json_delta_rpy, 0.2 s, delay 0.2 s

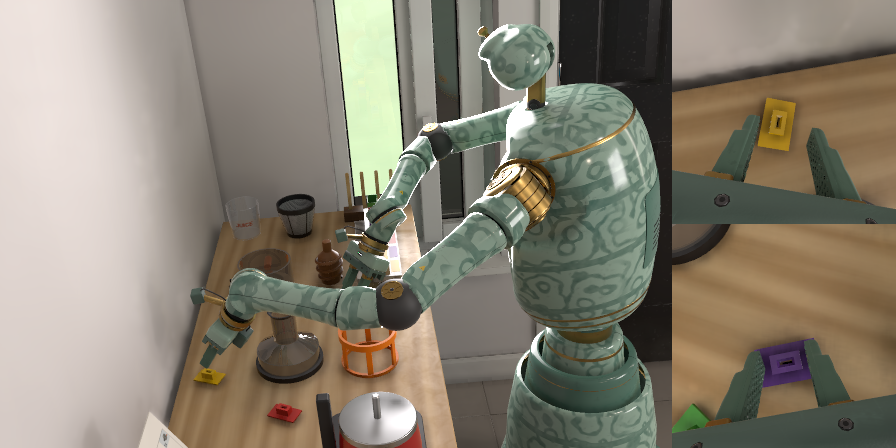R 501 192 29, 33 44 -83, 81 -59 1, 38. L 664 518 69, 56 0 -83, -1 -100 -1, 44. Base. Camera -210 1608 1040, 40 -79 -46, -91 -40 -10

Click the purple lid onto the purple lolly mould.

{"right": {"position": {"x": 0.1, "y": 0.1, "z": 17.5}, "rotation": {"roll": -0.1, "pitch": 0.1, "yaw": -0.9}, "grip": 0.16}}
